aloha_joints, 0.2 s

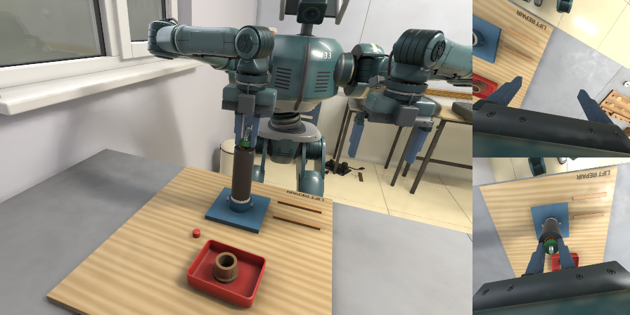R joints 105 37 -95 95 -78 93 -116, 477 -159 216, 0 0 -100, 12 99 0, 25. L joints 103 29 -91 84 -79 97 -125, 510 132 230, 0 0 -100, 0 100 0, 110. Torso joints 342. Base. Camera 1045 -143 456, -89 -6 -45, -10 99 7
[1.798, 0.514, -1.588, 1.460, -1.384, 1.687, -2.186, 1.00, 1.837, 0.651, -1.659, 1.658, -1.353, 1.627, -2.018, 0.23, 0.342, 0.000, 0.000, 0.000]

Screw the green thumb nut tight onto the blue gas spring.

[1.797, 0.514, -1.588, 1.461, -1.384, 1.685, -2.185, 1.00, 1.865, 0.650, -1.700, 1.659, -1.333, 1.601, -1.535, 0.00, 0.343, 0.000, 0.000, 0.000]
